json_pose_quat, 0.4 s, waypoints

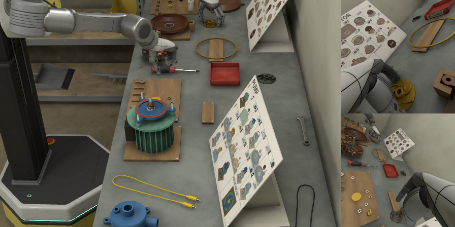R 576 -325 226, 0 0 -100, 71 70 0, 13, tips 15 30 134, 16 71 135, 7 47 81, -11 43 72. L 729 457 8, 1 -1 -100, -88 47 -2, 80, tips 11 -3 134, 25 -99 136, 7 -99 135, -11 -43 72. Base. Camera 754 -1969 1246, -8 80 -59, 100 7 -4
{"right": {"position": [0.576, -0.325, 0.226], "rotation": [0.001, 0.388, 0.922, 0.001], "gripper": 0.013, "thumb": [0.015, 0.030, 0.134], "index": [0.016, 0.071, 0.135], "middle": [0.007, 0.047, 0.081], "ring": [-0.011, 0.043, 0.072]}, "left": {"position": [0.729, 0.457, 0.008], "rotation": [0.003, -0.515, 0.857, -0.008], "gripper": 0.080, "thumb": [0.011, -0.003, 0.134], "index": [0.025, -0.099, 0.136], "middle": [0.007, -0.099, 0.135], "ring": [-0.011, -0.043, 0.072]}, "base": [0.000, 0.000, 0.000]}

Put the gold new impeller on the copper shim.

{"right": {"rotation": [0.001, 0.388, 0.922, 0.000], "index": [0.016, 0.072, 0.135], "middle": [0.007, 0.047, 0.080]}, "left": {"gripper": 0.069, "thumb": [0.012, -0.009, 0.134], "index": [0.025, -0.094, 0.136], "middle": [0.007, -0.092, 0.135]}}
